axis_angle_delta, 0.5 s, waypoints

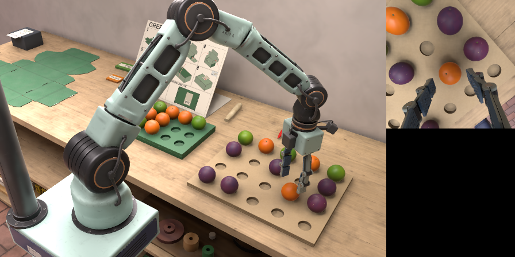R 469 -295 89, 1 0 -100, -52 -86 -1, 67. Base. Camera -401 -537 842, 69 46 -56, 56 -83 0

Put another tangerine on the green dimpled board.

position: 0.2 0.1 -4.1
base: 0.0 0.0 0.0
